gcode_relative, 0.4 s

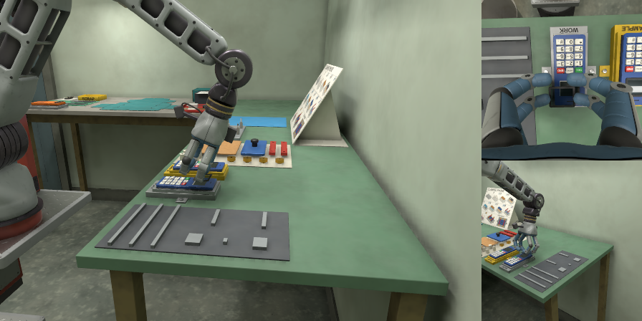R 775 49 873, -37 -1 -93, 0 100 -1, 19, tips 19 -20 129, 18 15 127, -18 26 131, -18 -26 131. Base. Camera 964 -663 1141, -11 95 -31, 99 12 0

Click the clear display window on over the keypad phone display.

G91 G1 X-5.2 Y6.5 Z-8.0 A0.0 B0.0 C0.0 S18.9
